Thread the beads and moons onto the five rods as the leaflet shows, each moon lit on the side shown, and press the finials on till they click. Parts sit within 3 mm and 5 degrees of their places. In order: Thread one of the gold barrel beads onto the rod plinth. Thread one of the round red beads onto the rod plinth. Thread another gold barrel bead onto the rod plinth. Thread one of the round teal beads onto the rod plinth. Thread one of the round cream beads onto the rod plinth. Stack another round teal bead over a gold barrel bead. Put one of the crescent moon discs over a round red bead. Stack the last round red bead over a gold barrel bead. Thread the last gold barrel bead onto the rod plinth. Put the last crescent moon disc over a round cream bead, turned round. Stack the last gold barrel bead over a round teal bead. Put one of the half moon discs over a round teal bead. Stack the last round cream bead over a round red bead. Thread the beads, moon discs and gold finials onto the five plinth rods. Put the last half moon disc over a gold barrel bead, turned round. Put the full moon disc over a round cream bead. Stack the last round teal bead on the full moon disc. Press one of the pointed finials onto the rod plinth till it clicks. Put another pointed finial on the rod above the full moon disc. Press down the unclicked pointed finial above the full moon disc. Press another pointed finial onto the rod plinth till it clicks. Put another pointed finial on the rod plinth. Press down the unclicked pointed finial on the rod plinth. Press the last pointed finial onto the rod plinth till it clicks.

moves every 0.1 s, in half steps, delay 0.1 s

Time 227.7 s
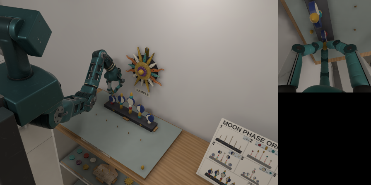C536 R475702533500600500402500480009t500487652i512507652m490506651e445680475

hold
Rm511493494
R502504500
R500510502
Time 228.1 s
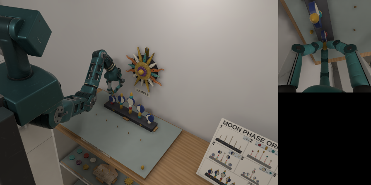C536 R475702533500600500402500480009t500487652i512507652m490506651e445680475

R500512502502502498500
R500512502
R500512500
R500512500
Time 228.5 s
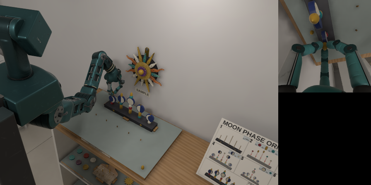C536 R475705533501600500402501481009t500487652i512507652m490506652e445681474

R500512500
R500512500
R500514500t500510495i487492492m512493492
R502512500t500509496i488492493m512493493
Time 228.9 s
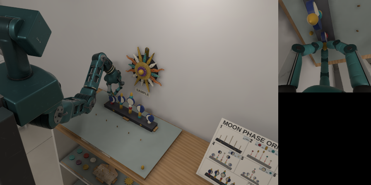C536 R475707533501600500402501481009t500487652i512507652m490506652e444682473

R502514500t500510496i487492493
R502518500t500511494i486491491m514492492
R500522500t500513494i484490490m516491491
R502502504500500500500t500513493i483489489m516490490
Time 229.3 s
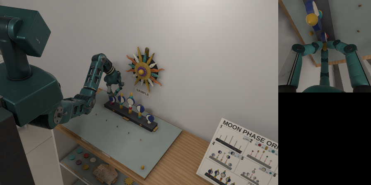C536 R475708533501600501402501481009t500487651i512507651m490506651e444683473

R502500502498500502500i483489490
Ri483489490
R502502500500500500500
hold
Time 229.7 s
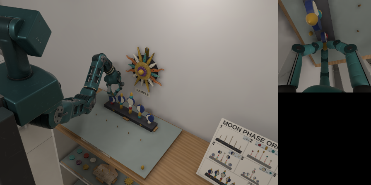C536 R475708533500600500402500481009t500487651i512507651m490506651e444682473

hold
R502502500t500512494i485490490m515491491
R502500500t500505497i493495496m507496496
Rt500499500i500500501m500500501
R502496500t500499500i501500500m499500500
R502488500t500499500i501501500m499501500
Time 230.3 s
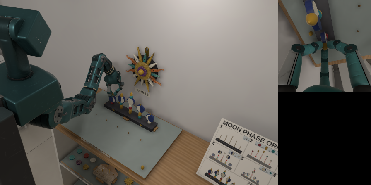C536 R475708533501600501402501481012t500486652i513508652m489506652e444682473

R502482500t500498500i502501499m498501499
R502476500t500497500i502501499m498501499
R500476500498498500500t500497500i502501500m496502500
R502482502498494500500m496502501
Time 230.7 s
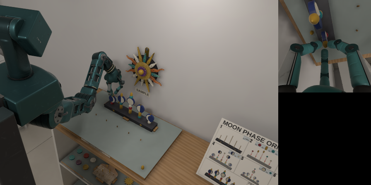C536 R475704533501600501402501481015t500484652i515509651m488507651e445681474

R504488506498490498500t500498501i501501501
R507492512496484496500m498501501
R509492517494478496500
R515500521494472496500
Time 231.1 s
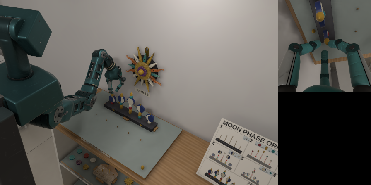C536 R476701535503600498404502472021t500481653i516509652m484509652e445677476

R519506525492470494500
R517518525492468492500
R513528523492466494500
R511540521492466494500
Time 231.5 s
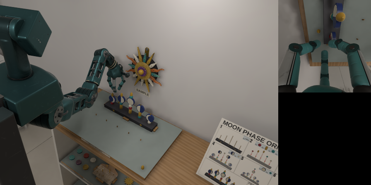C536 R480702539508600494412504453021t500481653i516509652m484509652e446675477

R511548521492466494500
R515560515490466495500
R520566509490468495500
R518560501492476498500
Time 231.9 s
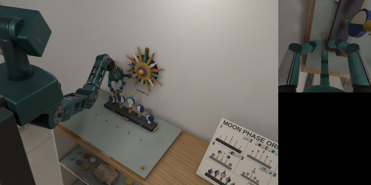C536 R482713543514598489426503432022t500481653i516509652m484509652e447676476

R512548497496486500500
R508526496500494500500
hold
hold
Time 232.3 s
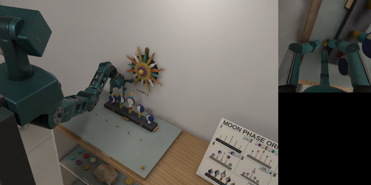C536 R485723543516598487435500424022t500481653i516509652m484509652e448679475

hold
R498508500
R498516500500498500500
R498520500498498502500
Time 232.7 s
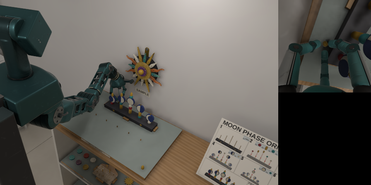C536 R485725543516598487436501423022t500481653i516509652m484509652e448680474

R500520500t500503500i498499500m502499500
R500518500t500506500i496498500m504498500
R500514500m504497500
R500506500t500505500i496498500m504497500
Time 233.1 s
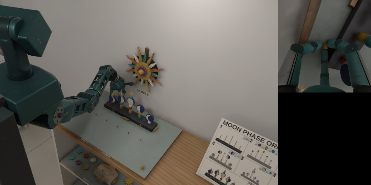C536 R485728543516598486436499423016t500485653i514508652m486508653e448680474

Rt500502499i499499499m501499499
Rt500504498i494497497m506497497
Rt500508495i489494493m511494493
Rt500512494i483490490m517490490
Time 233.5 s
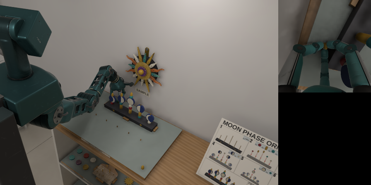C536 R485729543516598487436500423008t500489651i512507651m489506652e448680474

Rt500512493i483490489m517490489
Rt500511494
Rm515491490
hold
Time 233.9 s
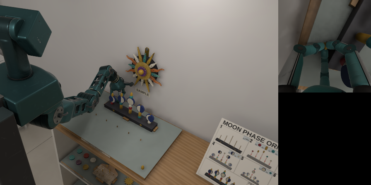C536 R485728543516598487436500423006t500491650i511506651m490506651e448680474

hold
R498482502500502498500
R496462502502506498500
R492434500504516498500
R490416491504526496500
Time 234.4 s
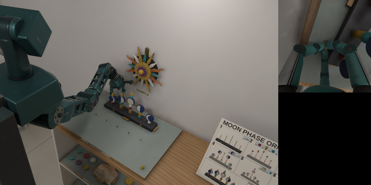C536 R484721543516598487432502427000t500493649i507504649m493504649e447679475

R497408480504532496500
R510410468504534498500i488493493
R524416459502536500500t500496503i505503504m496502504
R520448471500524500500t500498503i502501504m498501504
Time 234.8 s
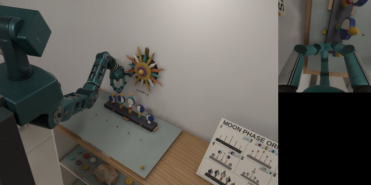C536 R486702537514598487416505446000t500493650i507504650m493504649e448674477

R509482488t500500503i501500503
Rt500503501i498499501m503498501
Rt500505500i496498500m504497500
R500500500500500500500t500502499i498499499m502499499
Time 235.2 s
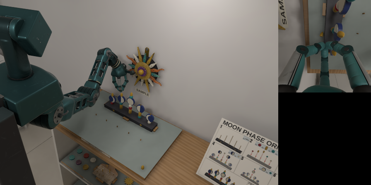C536 R487700536514598486414505449001t500492653i508505653m492504653e448673477

R498500502500498500500t500503498i496498497m504498497
R494500508498494498500t500498499i500500498m500500498
R489512517496488494500t500492499i506503499m494503499
R490548530494480492500t500489500i508505500m491505500
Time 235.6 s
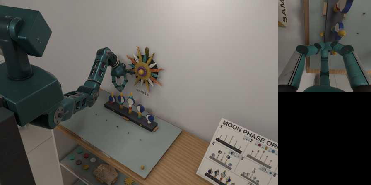C536 R486700537516598486416506446001t500491652i508505652m492505652e448673478

R494582532490474491500
R507596524486474493500i505503501
R518586509484478495500
R527556489488484501500
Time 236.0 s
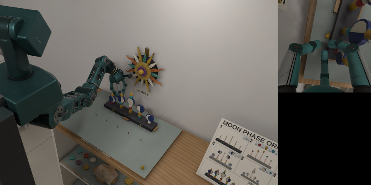C536 R487718542524595479428504431021t500481653i516509652m484509652e446674478

R527528479492492504500
R517510485498498504500
hold
R500500500500500500500
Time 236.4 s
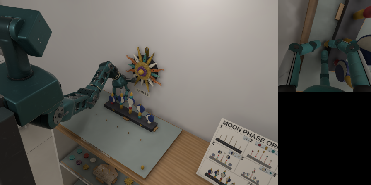C536 R491722539523595477430499428021t500481653i516509652m484509652e448675477

hold
hold
R502510500
R502520500500498500500
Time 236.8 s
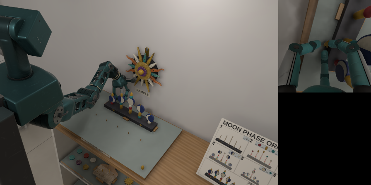C536 R490723539523595477430499428021t500481653i516509652m484509652e448675477

R500522500
R500520500
R500514500
R500510498502500500500
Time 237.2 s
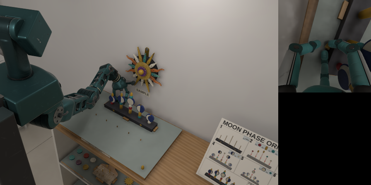C536 R491727539523594477431499428021t500481653i516509652m484509652e448676476

R502504496508496502500
R506502494516492505500
R510500497520492505500
R512500499518494505500
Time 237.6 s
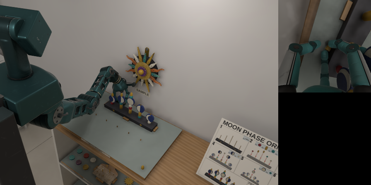C536 R492727539522597487434505425021t500481653i516509652m484509652e449684471

R514502501516496505500
R516502501514498505500
R516500501512502503500
R516500499512504503500
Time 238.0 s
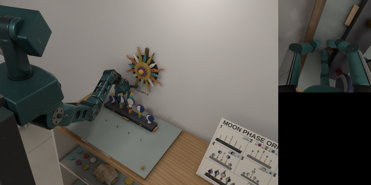C536 R495728539519598497435510425021t500481653i516509652m484509652e451688467

R514500497510506503500
R514500495508508502500
R514500495506512502500
R514502493504514502500
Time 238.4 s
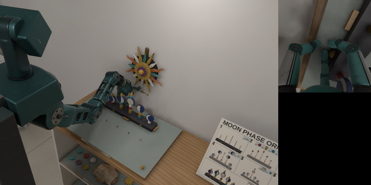C536 R498728539517598503430514430021t500481653i516509652m484509652e453690465

R513502491502518502500
R511500491502520500500
R511498491500522500500
R509498490498522500500
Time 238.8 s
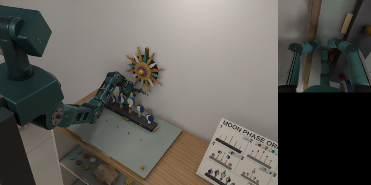C536 R500728537516599502421514441021t500481653i516509652m484509652e453689465

R506498494498514500500
R504494500
R502484502
R500476500t500497500i502501500m498501500
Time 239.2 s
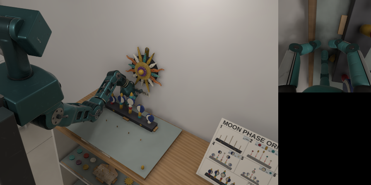C536 R502727536516599500417514446021t500481653i516509652m484509652e454688466

R494478502494494498500t500495500i504502500m496502500
R490488505488486493500
R488492507486482491500
R488496505484482491500
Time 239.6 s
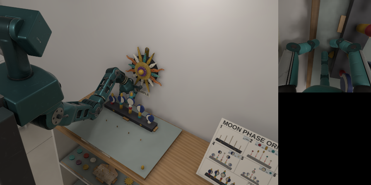C536 R500723537520598496421513440029t500477653i519511652m480511652e453686468

R488496505484484491500
R488498505486484491500
R488500505486482491500
R490502503488484491500
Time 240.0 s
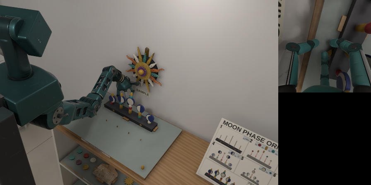C536 R498723538528595487432511428030t500476653i520512652m480512652e450684471

R492500504492490496500
hold
hold
hold
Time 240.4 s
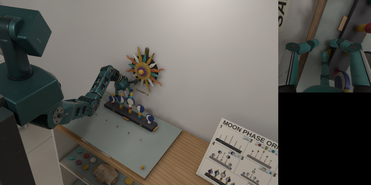C536 R497722538531594485435509424030t500476653i520512652m480512652e449684471

R492500500500500506500t500505500i496498500m504498500
R482502501497500512500
R478504505497502514500t500503500i498499500m502499500
R478510505497502514500t500504498i494497497m506497497
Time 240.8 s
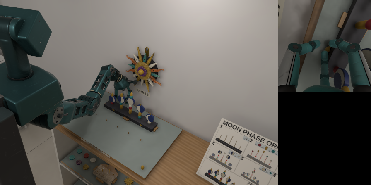C536 R494723538525595484435505424023t500481653i517510652m483510653e449683472

R486516503499502510500t500501500i498499500m502499500
R494524500500500504500t500504498i496498498m504498498
R500520498t500507497i492496496m508496496
R500512498t500510496i488493494m512493494
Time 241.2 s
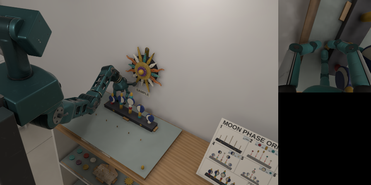C536 R491727538520597483434501425012t500485650i512507650m488507650e449682472

R504504498502498500500t500506498i492495496m508495496
R506502496504498500500t500493503i507504504m493504504
R508502494504498500500i510506505m491505505
R508500494504498500500t500493503
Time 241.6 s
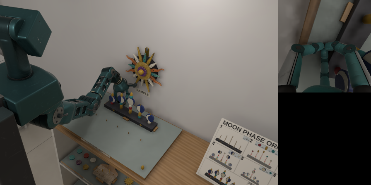C536 R492728538520597486435502424013t500484651i512507651m488507651e450684471

R508500494504498500500i504502502m496502502
R508500494504498500500
R510500495504500500500i499500500
R512500495504502500500
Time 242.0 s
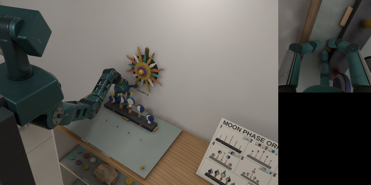C536 R494728537520597489436504424020t500482652i516509653m484509653e451686469

R512500497506504500500
R512500497506504500500
R510500497504504500500
R510500497504504500500
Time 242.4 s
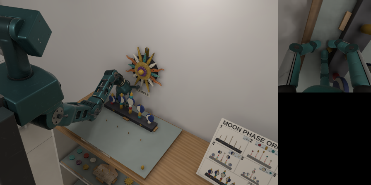C536 R497728536520598492434507426020t500482652i516509653m484509653e452688467

R512500497504506500500
R512500495506508500500
R510500495506508500500
R510500493504508498500
